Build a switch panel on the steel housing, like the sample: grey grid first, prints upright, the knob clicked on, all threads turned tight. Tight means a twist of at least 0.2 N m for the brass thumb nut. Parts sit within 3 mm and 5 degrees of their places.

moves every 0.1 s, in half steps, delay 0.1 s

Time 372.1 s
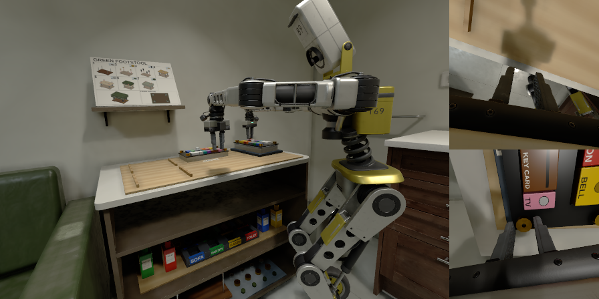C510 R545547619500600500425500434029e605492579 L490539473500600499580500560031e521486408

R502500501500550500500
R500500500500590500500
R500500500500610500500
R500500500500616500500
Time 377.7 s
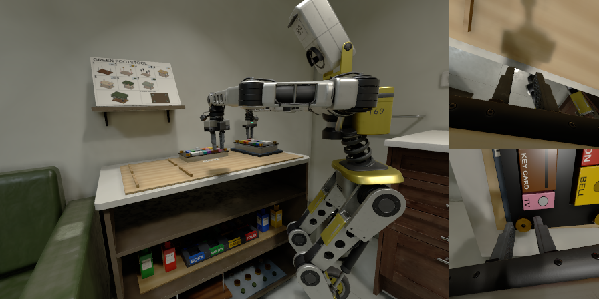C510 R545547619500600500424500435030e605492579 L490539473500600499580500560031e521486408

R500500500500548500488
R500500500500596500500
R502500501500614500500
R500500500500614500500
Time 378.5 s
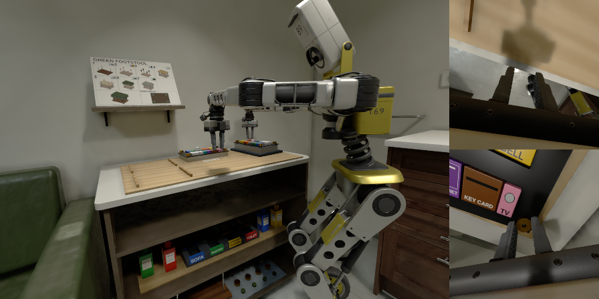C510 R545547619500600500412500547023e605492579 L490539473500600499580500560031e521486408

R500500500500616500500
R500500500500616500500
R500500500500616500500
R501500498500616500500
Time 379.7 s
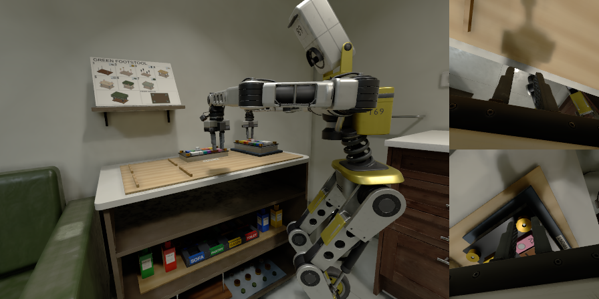C510 R545547619500600500600500507023e605492579 L490539473500600499580500560031e521486408

R499500497500616500500
R499500497499616502500
R499500497499616502500
R498500499500616500500
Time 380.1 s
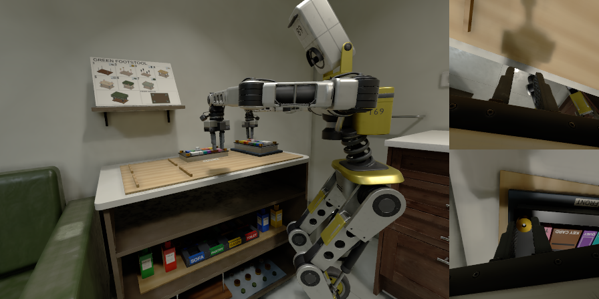C510 R545547619500600500570500429023e605492579 L490539473500600499580500560031e521486408

R498498499500616500500
R498498499500600500510
R498498499499522502507
R498498499499438502500
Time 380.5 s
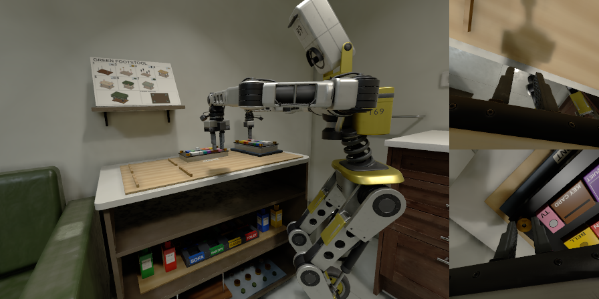C510 R545547619501600500496500400025e605493579 L490539473500600499580500560031e521486408

R502500501500398500500
R502502501500392500500
R500502500500390500500
R500500500500390500500e502492501
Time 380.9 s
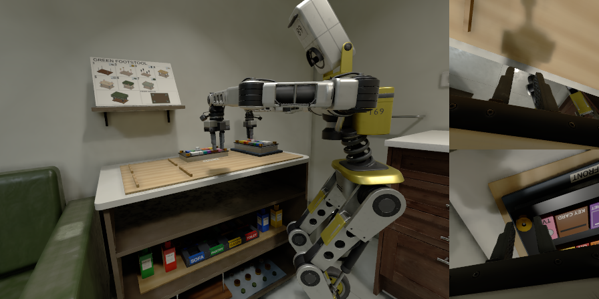C510 R545547619500600500553500415030e605493579 L490539473500600499580500560031e521486408

R500500500500390500500
R500498500500390500500
R500500500500390500500
R500502500500390500500
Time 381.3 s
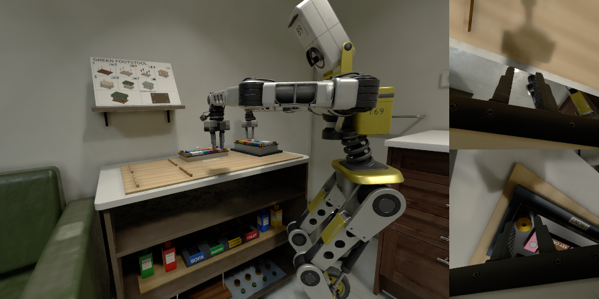C510 R545547619500600500596500471030e605492579 L490539473500600499580500560031e521486408

R500504500500390500500
R500506500499390502500
R500508500499390502500
R502508501502398501500
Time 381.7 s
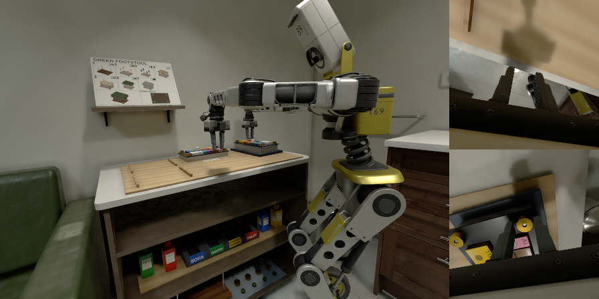C510 R545548619500600499581500559030e605493579 L490539473500600499580500560031e521486408

R500504500502436501500
hold
hold
R500500500500500500500
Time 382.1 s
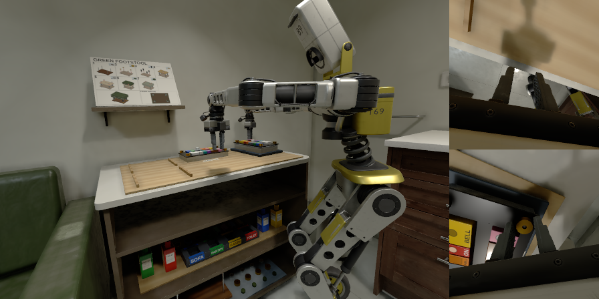C510 R545549619500600500544500590030e605493579 L490539473500600499580500560031e521486408

hold
R500500500500508500470
R500500500500546500500
R500500500498588499500
R500500500498608499500
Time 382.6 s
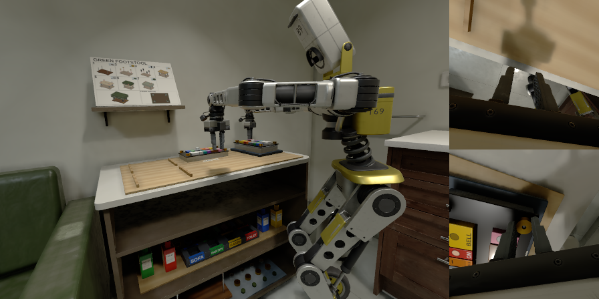C510 R545549619500600500556500583023e606493579 L490539473500600499580500560031e521486408

R500500500500614500500
R500500500500614500500
R500500500500612500500e502494501
R500500500500612500500
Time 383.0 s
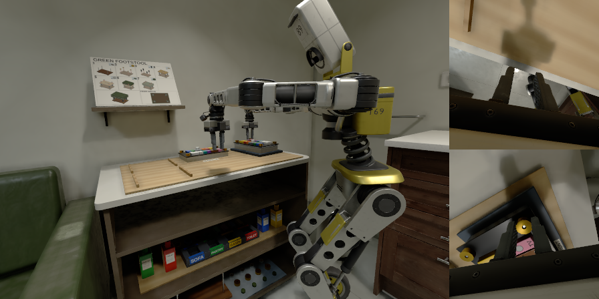C510 R545549619500600500599500515023e605493579 L490539473500600499580500560031e521486408

R500500500500598500510
R500500500500518500507
R500500500500432500500
R500500500500390500500
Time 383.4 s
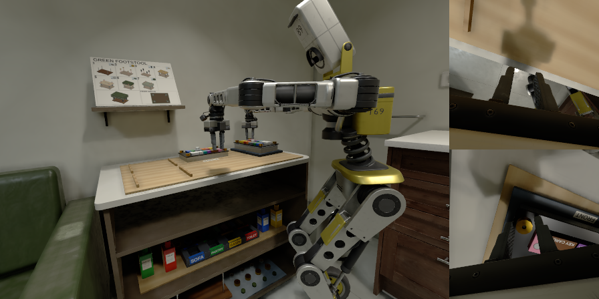C510 R545549619500600500592500461030e605493579 L490539473500600499580500560031e521486408

R500500500500382500500
R500500500500382500500
R500500500500382500500
R500500500500382500500
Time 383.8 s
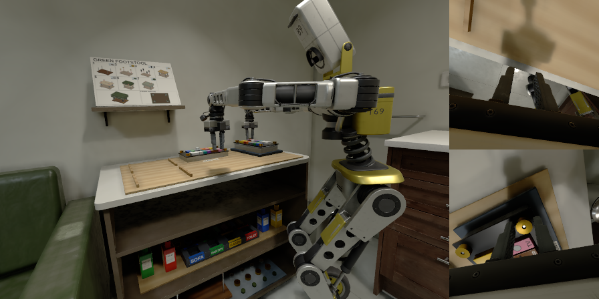C510 R545549619500600500594500533030e605493579 L490539473500600499580500560031e521486408

R500500500500398500470
R500500500500478500500
R500500500500566500500
R500500500500610500500e502494501
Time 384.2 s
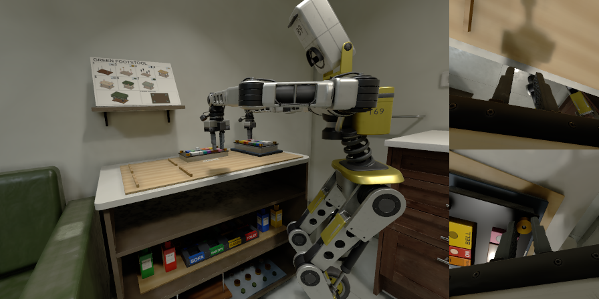C510 R545549619500600500551500586022e605493579 L490539473500600499580500560031e521486408

R500500500500618500500
R500500500500618500500
R500500500500618500500
R500500500500620500500
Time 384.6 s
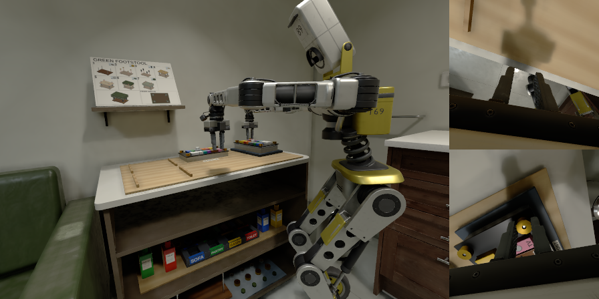C510 R545549619500600500598500519022e605493579 L490539473500600499580500560031e521486408

R500500500500604500510
R500500500500520500508
R500500500500432500500
R500500500500390500500
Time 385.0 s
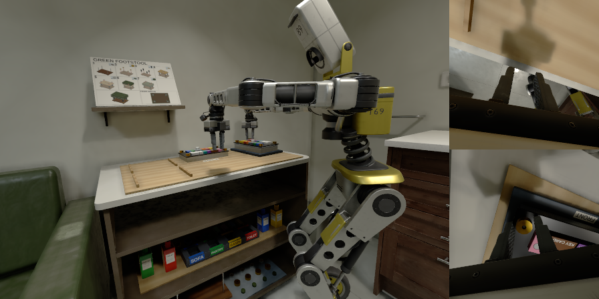C510 R545549619500600500592500461030e605493579 L490539473500600499580500560031e521486408

R500500500500382500500
R500500500500382500500
R500500500500382500500
R500500500500382500500e502494501
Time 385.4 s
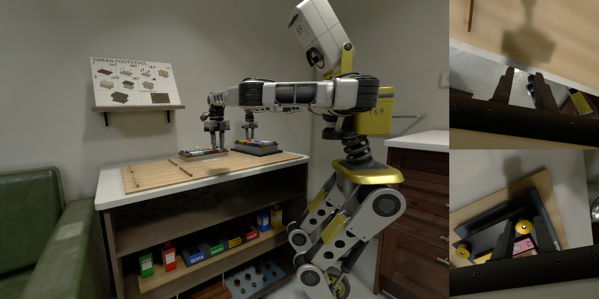C510 R545549619500600500590500543030e605493579 L490539473500600499580500560031e521486408

R500500500500398500470
R500498500500480500500
R500500500500568500500
R500500500500610500500
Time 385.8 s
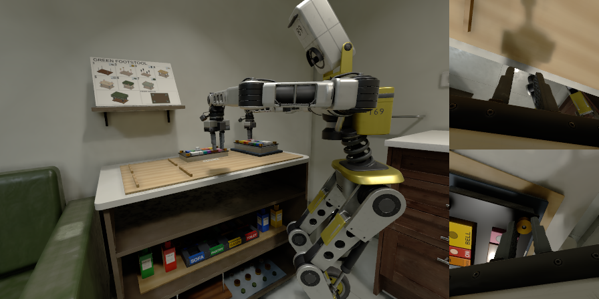C510 R545549619500600500552500586022e605493579 L490539473500600499580500560031e521486408

R500500500500618500500
R500500500500618500500
R500500500500618500500
R500500500500618500500
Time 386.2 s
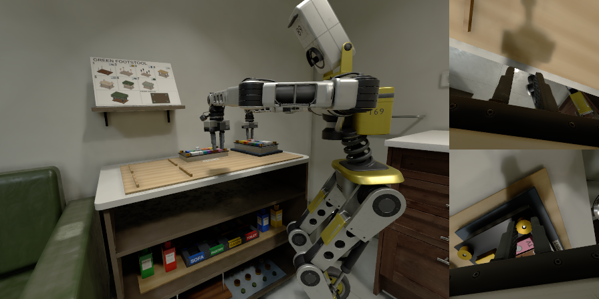C510 R545549619500600500596500529022e605493579 L490539473500600499580500560031e521486408

R500500500500602500510
R500500500500520500508
R500500500500434500500
R500500500500390500500e499492502
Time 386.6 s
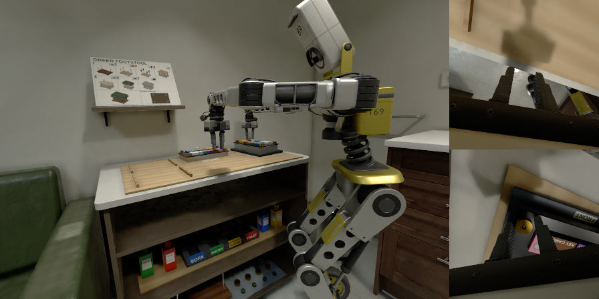C510 R545549619500600500590500457032e605493579 L490539473500600499580500560031e521486408

R500500500500382500500
R500498500500382500500
R500500500500382500500
R498500499499382502500
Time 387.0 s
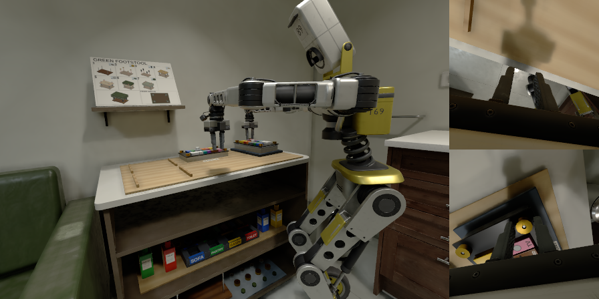C510 R545549619500600500590500543030e605492579 L490539473500600499580500560031e521486408

R500500500499398502470
R500500500500478500500
R501500498500566500500
R501500498500610500500
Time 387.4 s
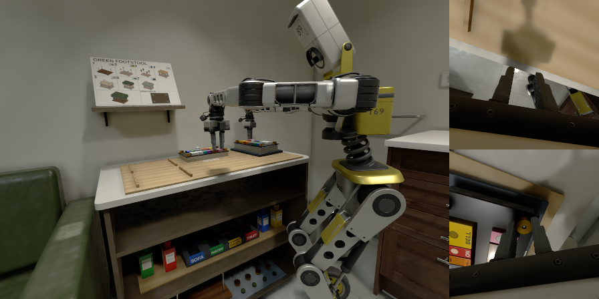C510 R545549619500600500551500586023e605493579 L490539473500600499580500560031e521486408

R500500500500618500500
R500500500500620500500
R500500500498620499500
R501500498498618499500
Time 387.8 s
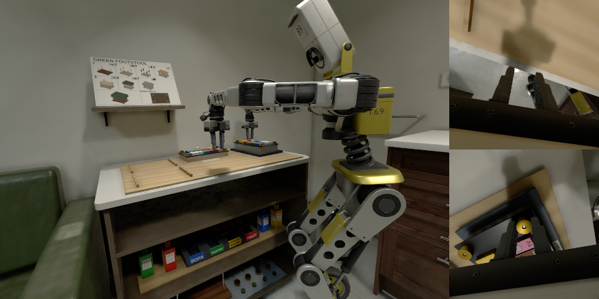C510 R545549619500600500598500519022e605493579 L490539473500600499580500560031e521486408

R501500498500610500500
R501500498501570498500
hold
hold
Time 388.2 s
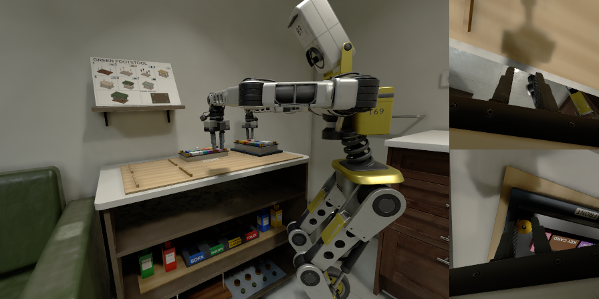C510 R545549619500600500587500451022e605493579 L490539473500600499580500560031e521486408

hold
R500500500500452500510e499492502
R500500500500402500507
R500500500500382500500
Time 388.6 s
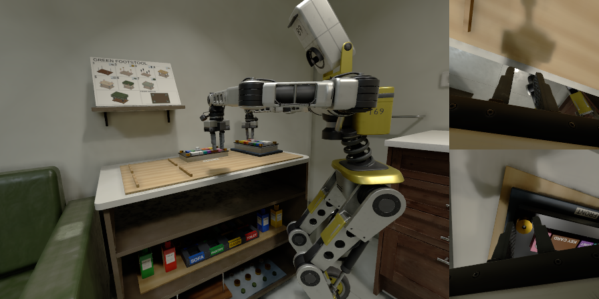C510 R545549619500600500591500458032e605493579 L490539473500600499580500560031e521486408

R500500500498382499500
R500500500500382500500
R500500500500382500500
R500500500500382500500
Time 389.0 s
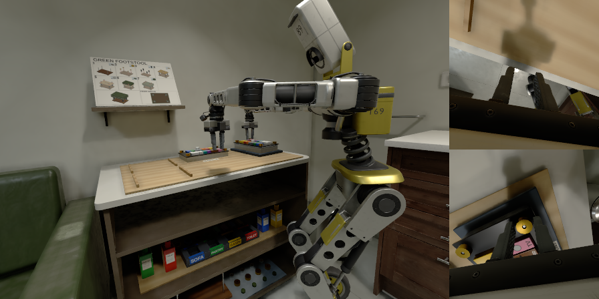C510 R545549619500600500590500543029e605493579 L490539473500600499580500560031e521486408

R500500500500398500470
R500500500500480500500
R500500500500566500500
R500500500500610500500
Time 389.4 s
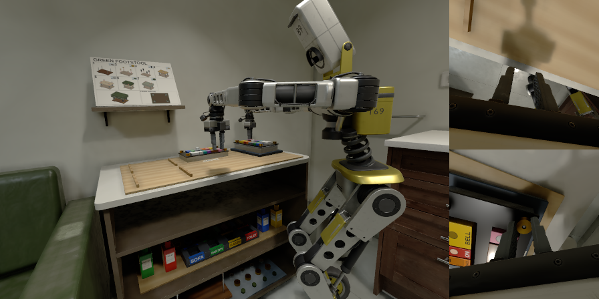C510 R545549619500600500552500586022e605493579 L490539473500600499580500560031e521486408

R500500500500618500500
R500500500500618500500
R500500500500618500500e502494501
R500500500500618500500
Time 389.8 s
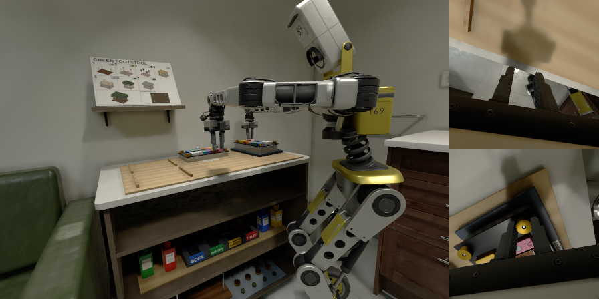C510 R545549619500600500596500529022e605493579 L490539473500600499580500560031e521486408

R500500500500602500510
R500498500500522500508
R500498500500434500500
R500498500500390500500
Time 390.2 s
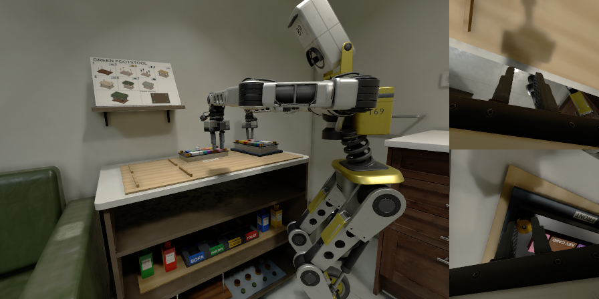C510 R545549619500600500592500461022e605493579 L490539473500600499580500560031e521486408

R500500500500382500500
R500500500500382500500
R500500500500382500500
R500500500500382500500
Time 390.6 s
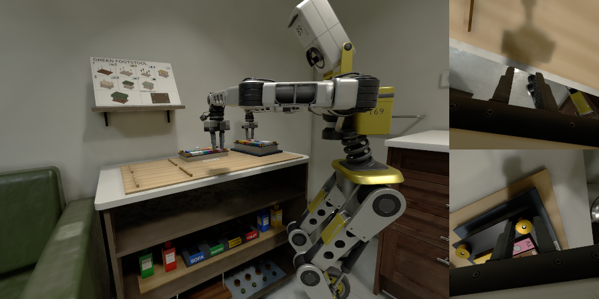C510 R545549619500600500590500543030e605493579 L490539473500600499580500560031e521486408

R500500500500396500470
R500500500500478500500
R500500500500568500500
R500500500500610500500e502494501
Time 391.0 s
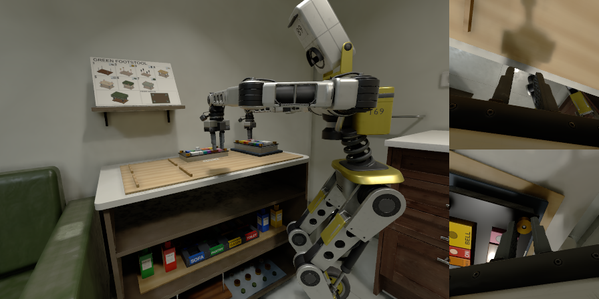C510 R545549619500600500551500586022e605493579 L490539473500600499580500560031e521486408

R500500500500618500500
R500500500500618500500
R500500500500618500500
R500500500500618500500
